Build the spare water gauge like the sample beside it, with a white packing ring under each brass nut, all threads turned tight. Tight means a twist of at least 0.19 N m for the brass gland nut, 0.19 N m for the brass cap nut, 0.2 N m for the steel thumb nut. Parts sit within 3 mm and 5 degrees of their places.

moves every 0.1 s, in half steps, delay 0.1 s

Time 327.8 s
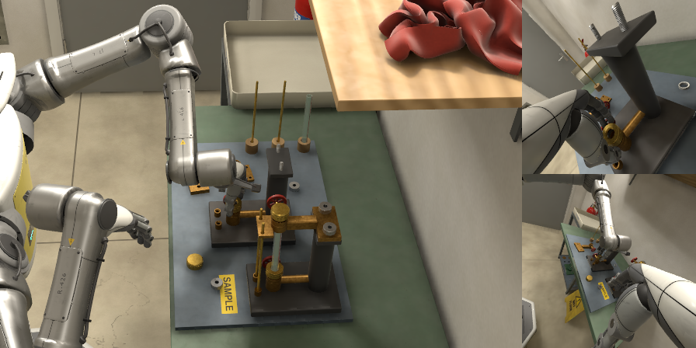C543 R445790507500600500570500571104t509490633i525612635m507613635r489613631e425786418 L502840593500600500479500402043t514479634i525421636m507420635r489457571e460756641

Lt501495500i500506500m500505500
Lt500499500i500502500m500505500
Lt500501500m500505500
Lt500496499i500505499m500501499
Lt501490498i500507498m500502498r500500498
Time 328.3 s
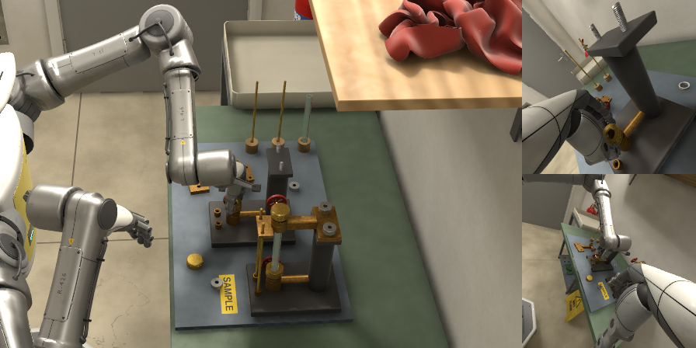C543 R445790508500600500570500571104t509490633i525612635m507613635r489613631e425786418 L502840593500600500479500402033t514475634i526426636m507427636r489457571e460756641

Lt501485497i499509498m500505498r500500497
Lt501486497r500500497
L497498502500516500500t501486497r500500497
L497498502500542500500t501487497r500500497
L497498502499566498500t501487497i499509498m500506498r500500497
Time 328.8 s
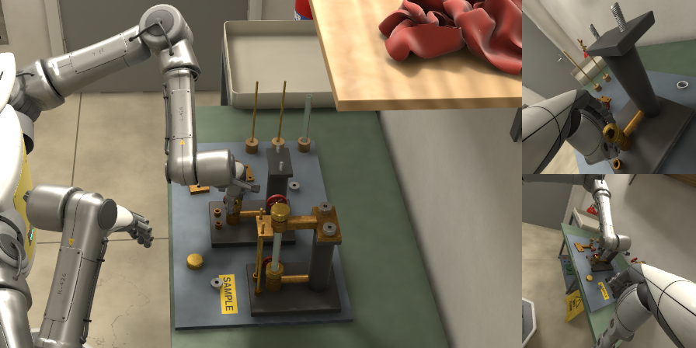C543 R445790507500600500570500571104t509490633i525612635m507613635r489613631e425786418 L502840593500600500474500403030t515473634i526426636m507427635r489457568e459756642

L498498501499584498500t501487497r500499497e481498564
L498498501498596501500t501487497r500499497
L498498501498600501500t501487497r500499497e468508590
L497498502499600498500t501487497r500499497
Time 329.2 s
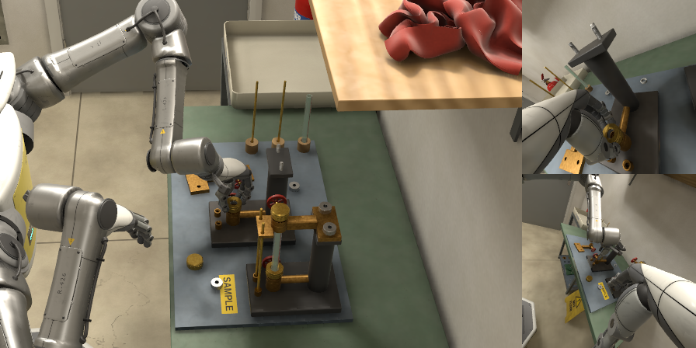C543 R445790508500600500570500571104t509490633i525612635m507613635r489613631e425786418 L502840593500600500424500435030t515473634i526427636m507427635r489456564e455756655

L497498502499600498500t501487497
L497498502498598501500t501487497r500499498e456522588
L497498502498598501500t501487497r500499499
L498498501498600501500t501487497e460504555
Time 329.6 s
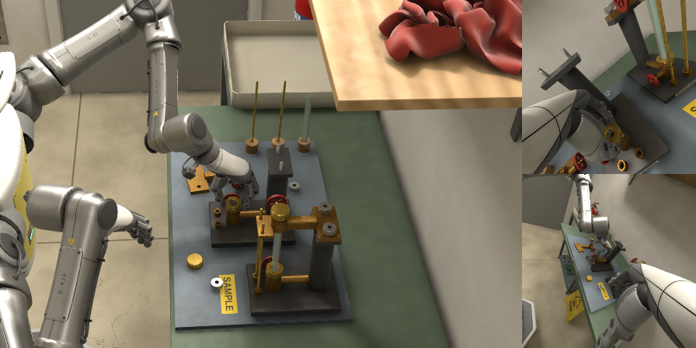C543 R445790508500600500570500571104t509490633i525612635m507613635r489613631e425786418 L502840593500600501400500504030t515473634i526427636m507427635r489455561e447759673

L497498502497600502500t501487497r500499500
L497498502497590502500t501487497e479454496
L498498501496570500500t501488497e490436467
L499496503497554499500t501488497e501462469
